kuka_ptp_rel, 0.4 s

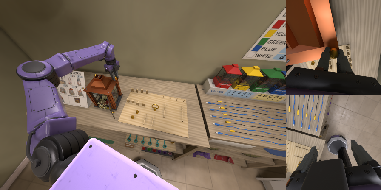R joints 167 17 -22 85 17 -91 48, 462 -479 400, 0 0 -100, -71 -71 0, 94. L joints 126 63 46 79 77 99 60, 537 473 225, 0 0 -100, 99 -14 0, 23. Torso joints 842. Base. Head 26 50. Camera 119 34 694, 58 28 -77, 44 -90 0

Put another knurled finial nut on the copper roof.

L: PTP_REL {A1 1.34, A2 -0.63, A3 -2.20, A4 -0.03, A5 1.53, A6 -1.08, A7 -48.77}
L: GRIP(0.0)
